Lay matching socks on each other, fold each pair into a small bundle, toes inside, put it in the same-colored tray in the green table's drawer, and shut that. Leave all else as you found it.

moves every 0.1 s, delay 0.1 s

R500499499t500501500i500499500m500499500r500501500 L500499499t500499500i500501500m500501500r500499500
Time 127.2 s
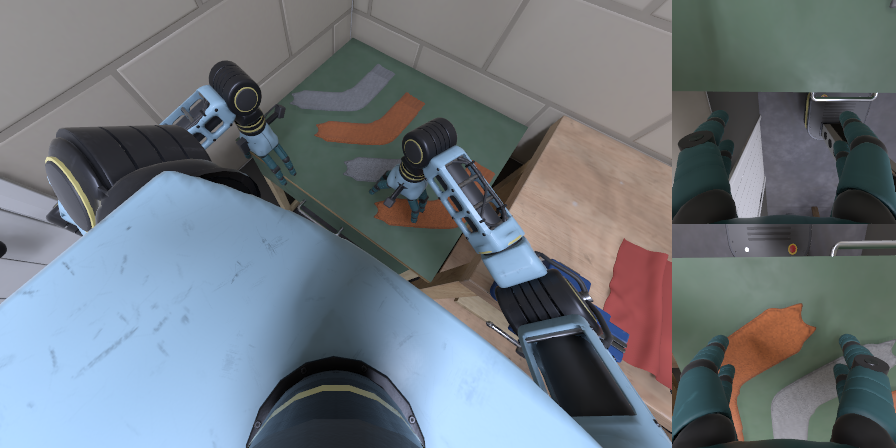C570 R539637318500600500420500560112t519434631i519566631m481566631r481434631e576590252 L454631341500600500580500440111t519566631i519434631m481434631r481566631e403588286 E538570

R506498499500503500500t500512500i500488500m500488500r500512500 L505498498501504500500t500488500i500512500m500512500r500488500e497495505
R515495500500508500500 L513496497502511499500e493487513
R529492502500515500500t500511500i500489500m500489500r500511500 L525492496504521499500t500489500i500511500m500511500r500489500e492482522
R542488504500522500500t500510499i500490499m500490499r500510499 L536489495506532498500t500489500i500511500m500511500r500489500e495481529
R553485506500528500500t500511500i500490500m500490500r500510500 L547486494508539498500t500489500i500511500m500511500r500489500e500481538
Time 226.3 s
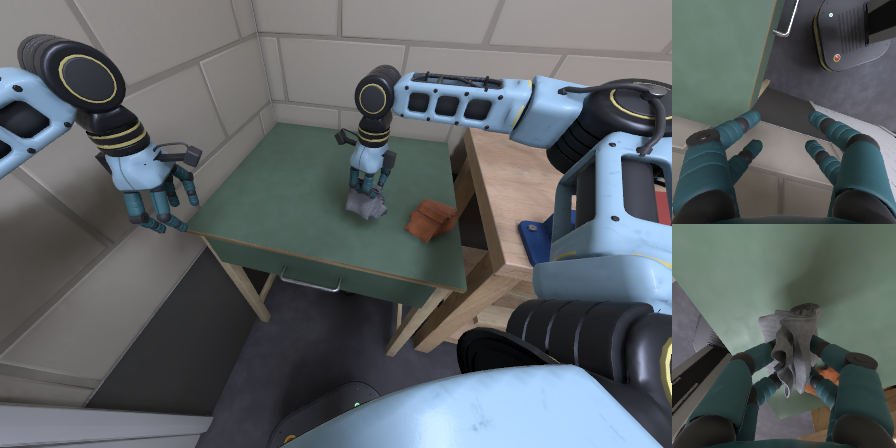C549 R516592356500600500561500579009t518502630i519528631m481525630r481503628e583535318 L426576323499600500510500401048t518532631i519468631m481467631r481533631e395542256 E476549

B495503502
B493503503
B492504503
B491504504
B491505504
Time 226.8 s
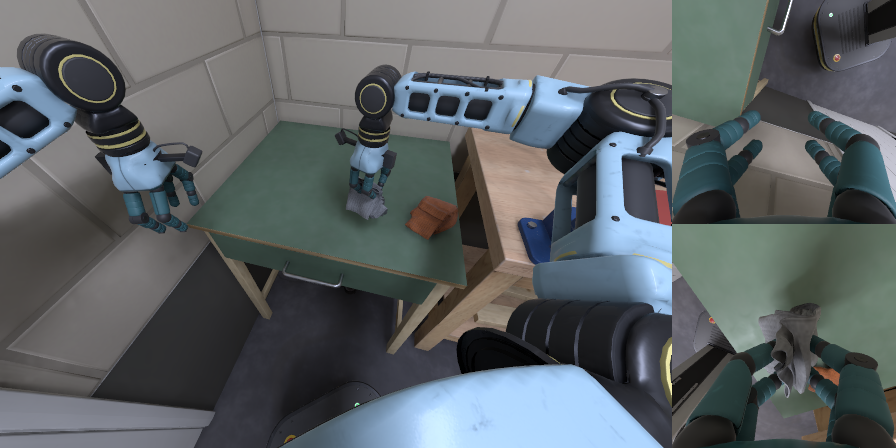C549 R516592356500600500561500579009t518502630i519528631m481525630r481503628e583535319 L426576323499600500510500401048t518532631i519468631m481467631r481533631e395542257 E476549

B491505504
B491505504
B491504504
B491504504
B491504504
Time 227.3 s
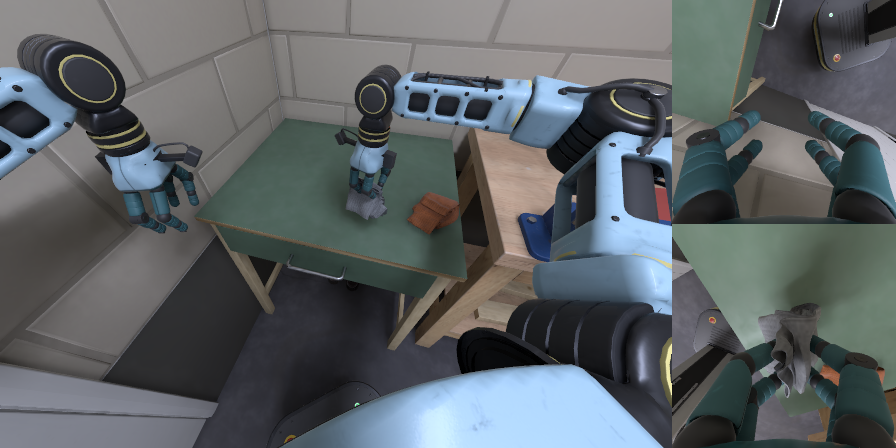C549 R517592356500600500561500579009t518502630i519528631m481525630r481503628e584535319 L426576323500600500510500401048t518532631i519468631m481467631r481533631e395542257 E476549

B492504503
B494503503
B495503502
hold
B498501501
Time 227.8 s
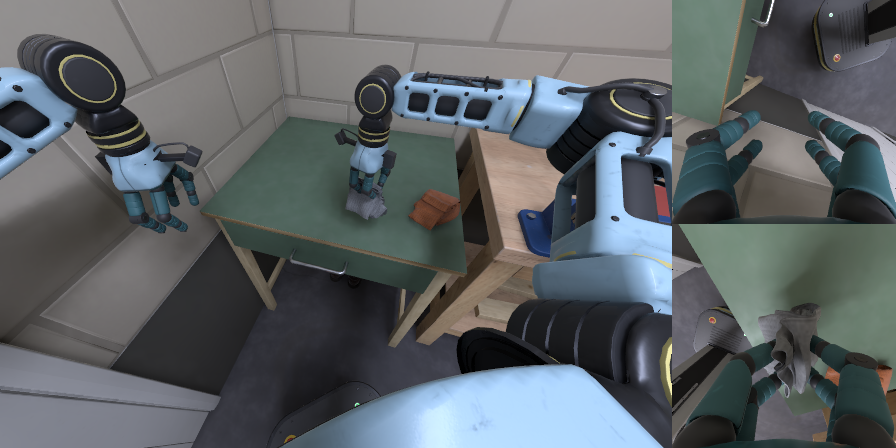C549 R516592356500600500561500579009t518502630i519528631m481525630r481503628e583535319 L426576323499600500510500401048t518532631i519468631m481467631r481533631e395542257 E476549

hold
B498501501
B497501501
B496502501
B495503502
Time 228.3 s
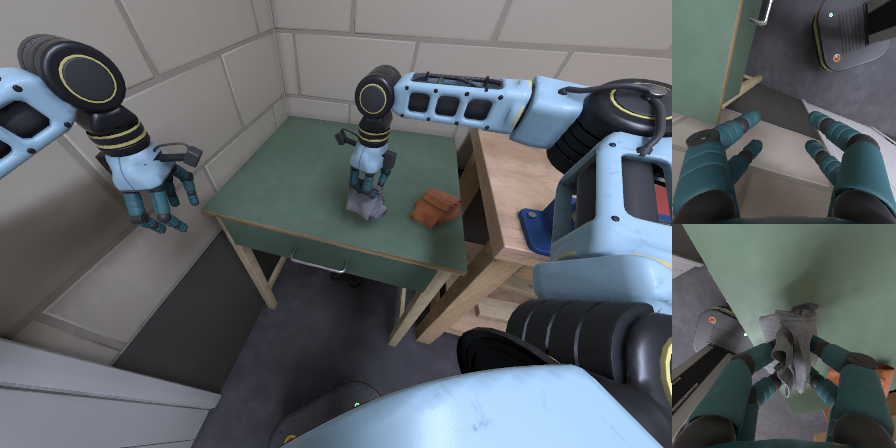C549 R517592356500600500561500579009t518502630i519528631m481525630r481503628e583535318 L426576323499600500510500401048t518532631i519468631m481467631r481533631e395542256 E476549

B493504503
B492504504
B491504504
B491504504
B490505504
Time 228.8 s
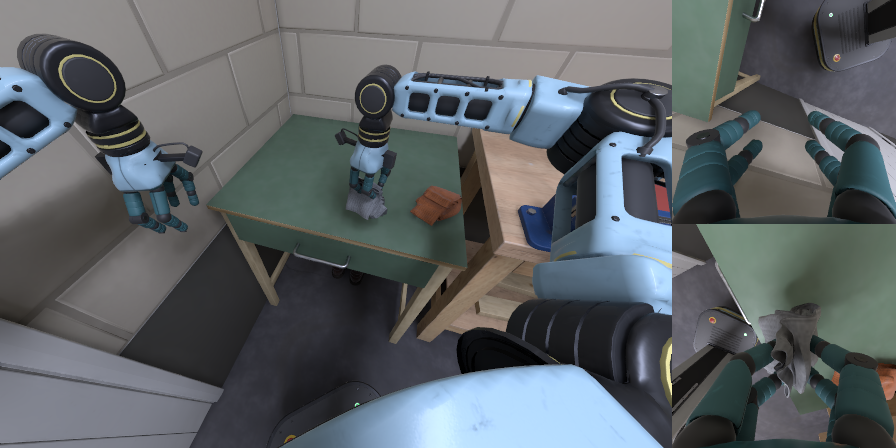C549 R517592356500600500561500579009t518502630i519528631m481525630r481503628e584535319 L426576323499600500510500401048t518532631i519468631m481467631r481533631e395542257 E476549

B491505504
B491505504
B491504504
B491504503
B493503503
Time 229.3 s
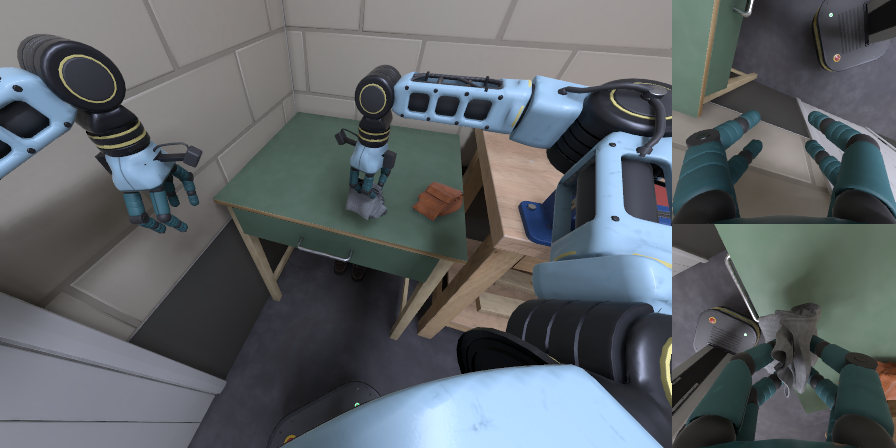C549 R517592356500600500561500579009t518502630i519528631m481525630r481503628e584535319 L426576323500600500510500401048t518532631i519468631m481467631r481533631e395542257 E476549

B494503503
B496502502
B497502501
hold
B497501501
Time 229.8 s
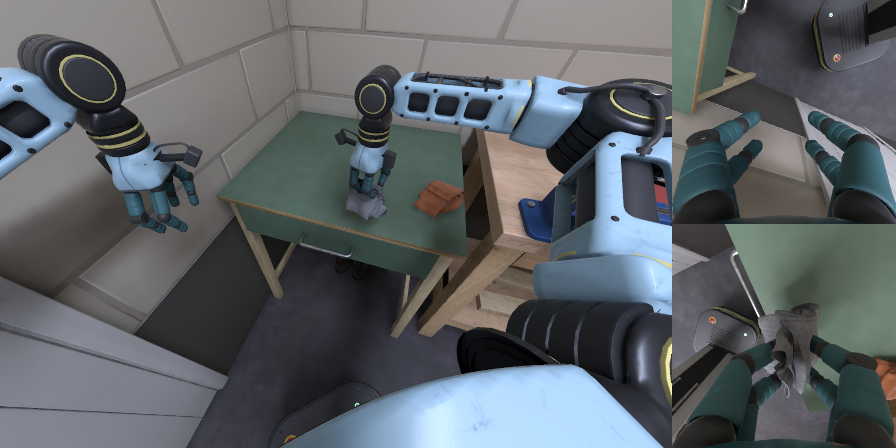C549 R516592356500600500561500579009t518502630i519528631m481525630r481503628e583535319 L426576323499600500510500401048t518532631i519468631m481467631r481533631e395542257 E476549

B495502502
B494503503
hold
hold
hold
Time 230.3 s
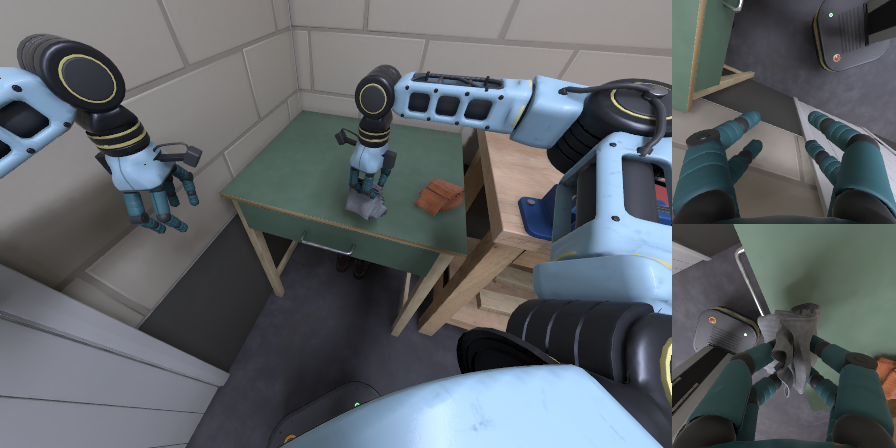C549 R517591357500600500561500579009t518502630i519528631m481525630r481503628e583535319 L426576324499600500510500401048t518532631i519468631m481467631r481533631e395542257 E476549

hold
hold
hold
hold
hold
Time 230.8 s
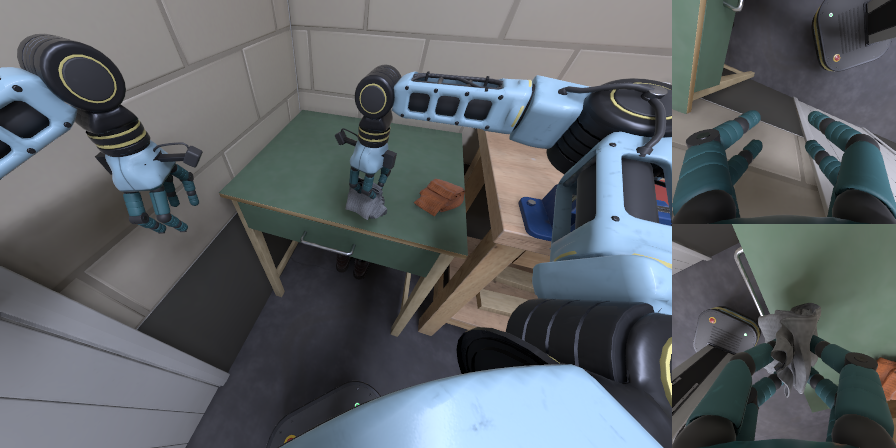C549 R516592356500600500561500579009t518502630i519528631m481525630r481503628e583535319 L426576323499600500510500401048t518532631i519468631m481467631r481533631e395542257 E476549

hold
L510508499505502499500t500495500i500505500m500505500r500495500
L521518498511504499500
L534531498518507498500t500495500i500505500m500505500r500495500
L544540498523510497500t500495500i500505500m500505500r500495500
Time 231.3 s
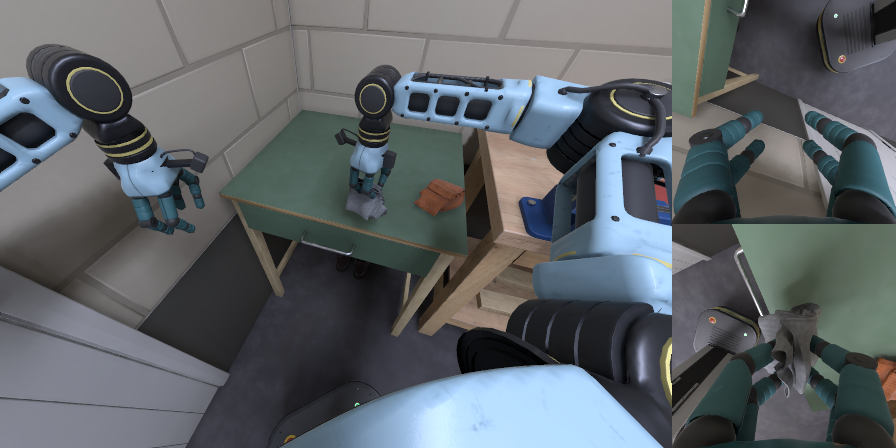C549 R516592356500600500561500579009t518502630i519528631m481525630r481503628e583535318 L429579324500600506508506400041t518529631i519471631m481471631r481529631e394543256 E476549

L551545498527511496500t500492498i500512497m500512497r500488497
L555547497528512495500t500498500i500503500m500503500r500497500
L557548497529512495500t500491497i500513496m500513496r500486496
L557549497529513495500t500502501i500497501m500497501r500503501
L557550497529513495500e500535496
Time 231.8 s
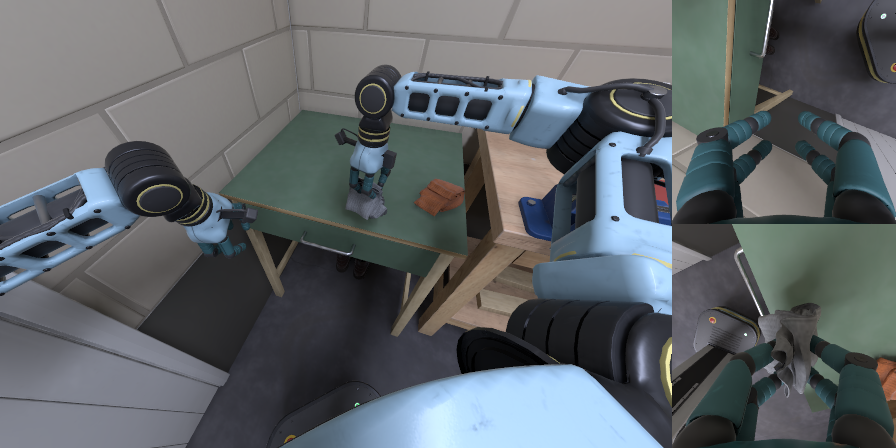C549 R516592356500600500561500579009t518502630i519528631m481525630r481503628e583535319 L448596325505592539495539408023t518520630i519481629m481481629r481519630e390553252 E476549

L557549497530513495500
L554547498531513495500
L551545499531514495500
L547543504527512495500
L544544511522510496500
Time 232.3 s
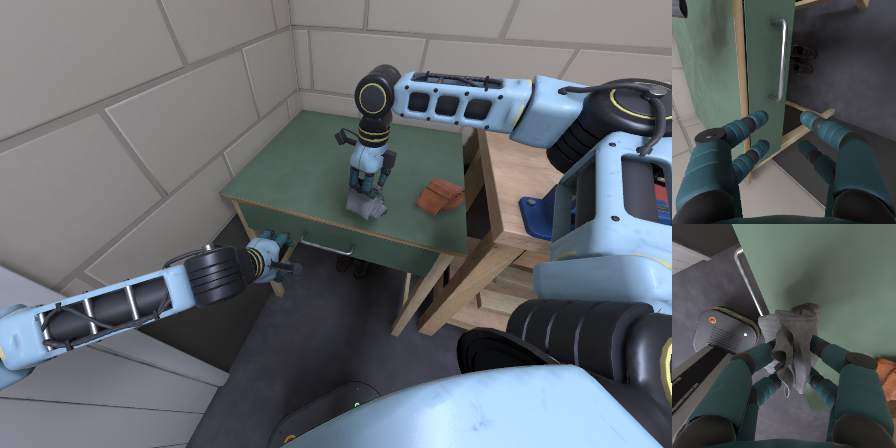C549 R516591356500600500561500579009t518502630i519528631m481525630r481503628e583535319 L468614327518570569485571431032t518524631i519476631m481476631r481524631e392568251 E476549

L540545523
L535546533e538531519
L528544540504502499500e540522522
L522539542
L516533539
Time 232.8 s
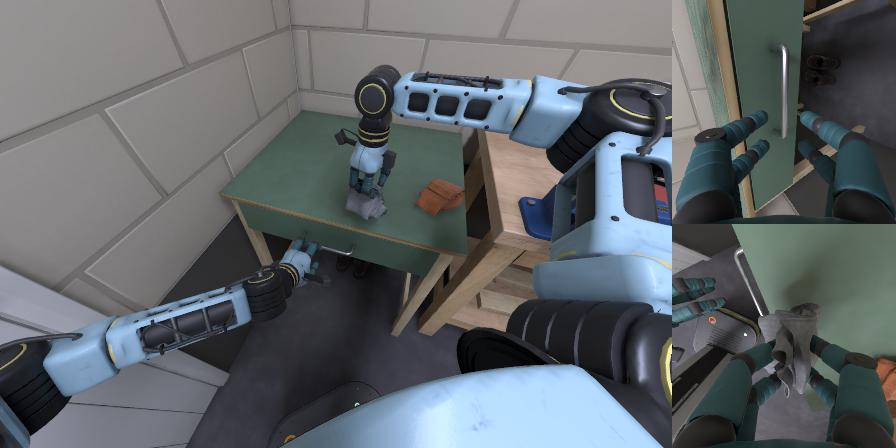C549 R516592357500600500561500579009t518502630i519528631m481525630r481503628e583535319 L482631338525559577482581444032t518524631i519476631m481476631r481524631e403583256 E476549

L512527534
L509521527
L507516522
L505512517
L504510513
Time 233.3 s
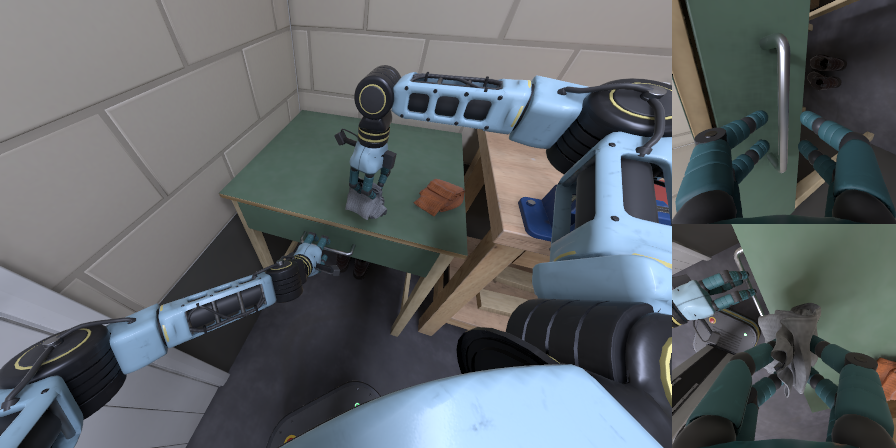C549 R516592356500600500561500579009t518502630i519528631m481525630r481503628e583535319 L487641350525558577482581445032t518524631i519476631m481476631r481524631e415587261 E476549

L502507508
L501503504
hold
hold
hold
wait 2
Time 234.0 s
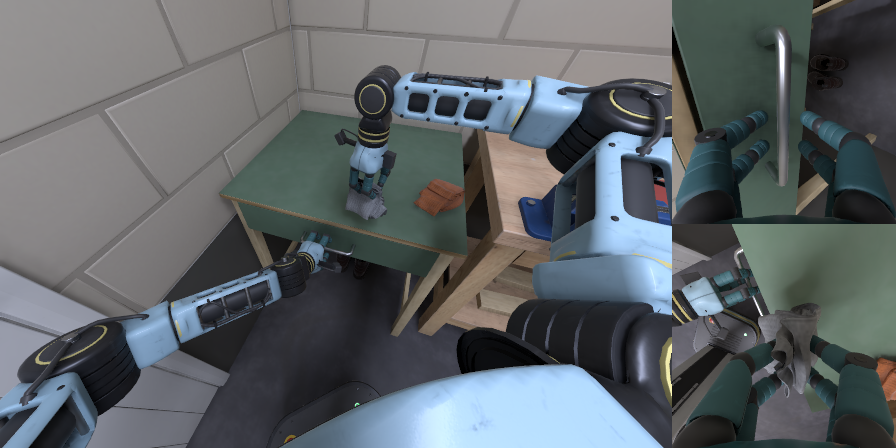C549 R516592356500600500561500579009t518502630i519528631m481525630r481503628e583535319 L488643353525558577482581445032t518524631i519476631m481476631r481524631e418588263 E476549

L499499499
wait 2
Lt500495500i500505500m500505500r500495500
hold
Lt500495500r500495500
Lt500495500i500505500m500505500r500495500
Lt500495500i500505500m500505500r500495500
Lt500495500r500495500
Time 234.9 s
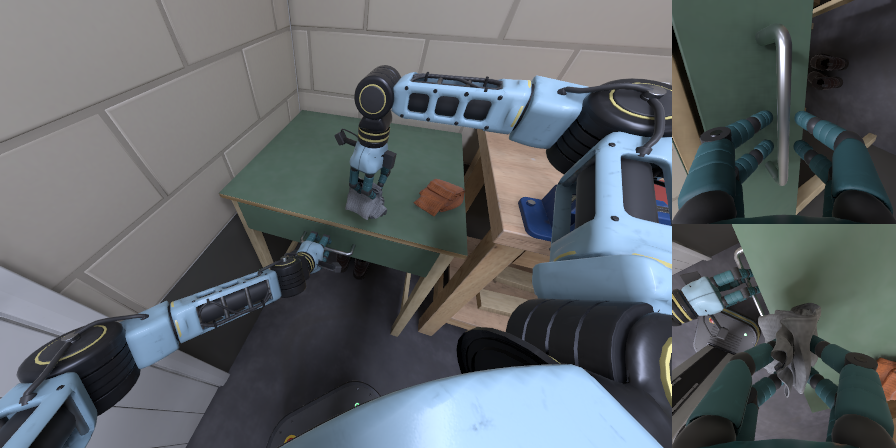C549 R516592356500600500561500579009t518502630i519528631m481525630r481503628e583535319 L488643353525558577482581445020t518518631i519481631m481481631r481518631e418588263 E476549

Lt500495500i500505500m500505500r500495500
Lt500495500i500505500m500505500r500495500
Lt500495500m500505500r500495500
Lt500495500i500505500m500505500r500495500
Lt500495500i500505500m500505500r500495500
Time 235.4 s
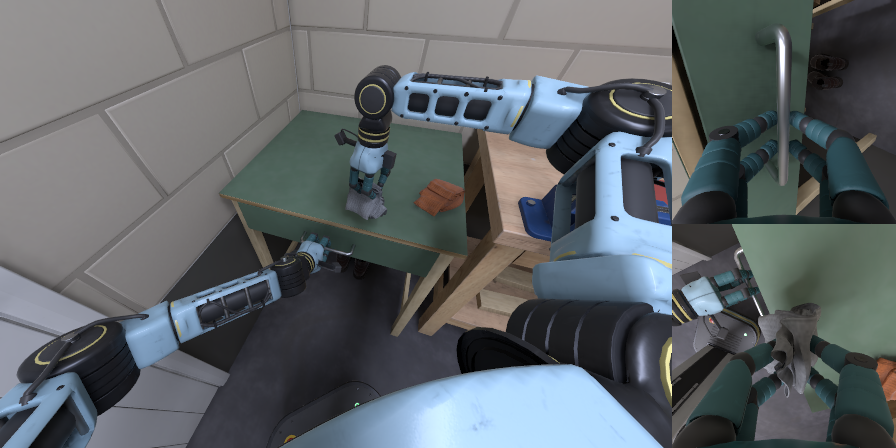C549 R516592356500600500561500579009t518502630i519528631m481525630r481503628e583535319 L488643353525558577482581445006t518510631i519488631m481488631r481511631e418588263 E476549

Lt500495500m500505500r500495500
Lt500499500i500499500m500501500r500495500
Lt500497498i500504498m500504498r500497498
Lt500494497i500510496m500509496r500492496
L499499499t500491495i500516493m500515493r500488493
L498499496t500491496r500488494
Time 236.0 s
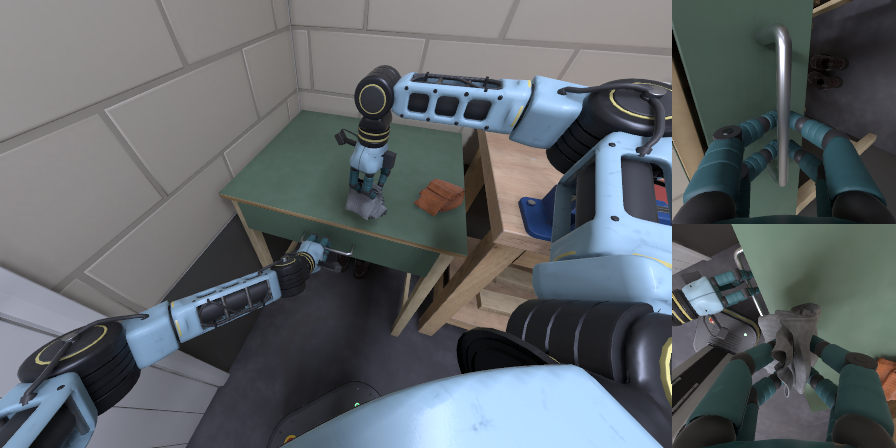C549 R516592356500600500561500579009t518502630i519528631m481525630r481503628e583535318 L488643353525558577482581445000t518506631i519491631m481492631r481506630e418588262 E476549

L497499491
L494498483i500513494
L491498474
L487498464e475503483
Rr500513492 L484499453e469503477
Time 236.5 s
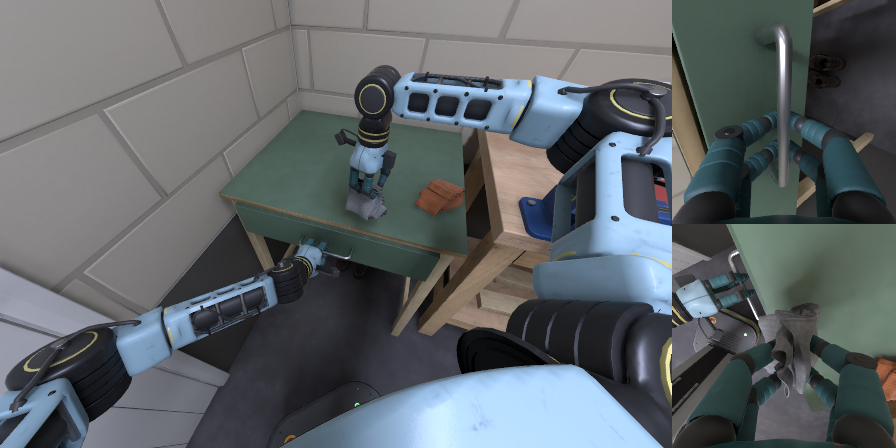C549 R516592356500600500561500579009t518502630i519528631m481525630r481503628e583535318 L486643348525558577482581445000t518505630i519493630m481493630r481506630e416589260 E476549

L481499445
L479499441
L479499439
L479499439
L479498439e469501461
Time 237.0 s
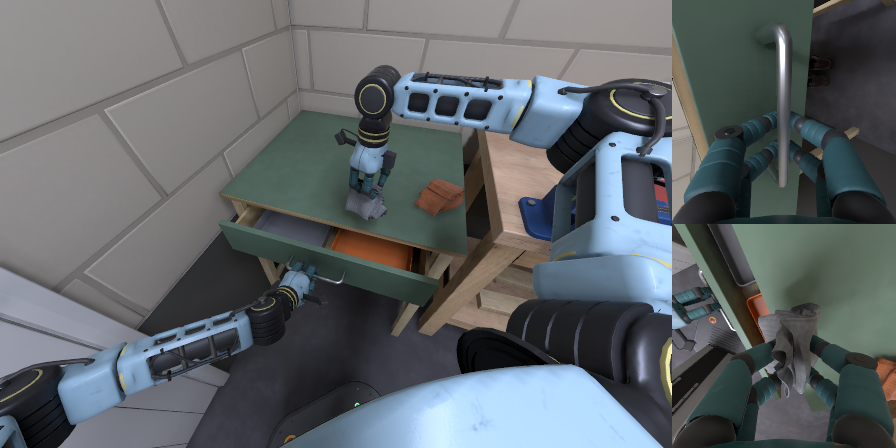C549 R516592356500600500561500579009t518502630i519528631m481525630r481503628e583535318 L480643328525558577482581445000t518505630i519493630m481493630r481506630e403591249 E476549

L479498439e471498460
L480498443
L482498449
L486499459
L489499469
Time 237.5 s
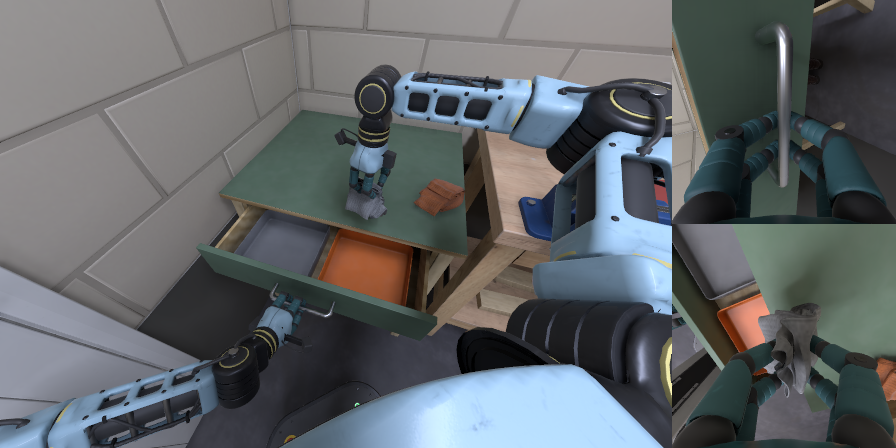C549 R516592356500600500561500579009t518502630i519528631m481525630r481503628e583535318 L473643307525558577482581445000t518506631i519493630m481494630r481506630e393591234 E476549

L493499480
hold
L497499494
hold
hold
